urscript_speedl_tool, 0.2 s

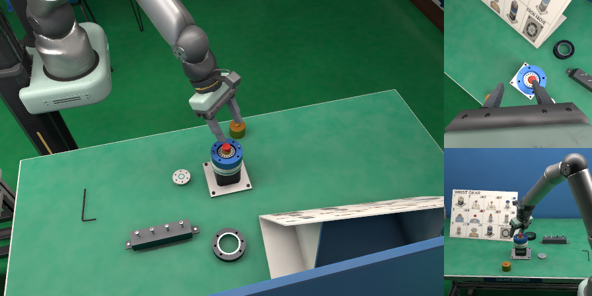R 7 667 574, 36 90 -23, -57 1 -82, 61. Camera 827, -1 79 61, 100 2 0

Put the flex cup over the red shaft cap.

speedl(in_tool([-0.100, -0.199, 0.012, -0.18, -0.03, 0.31]), a=5)
rq_move(114)
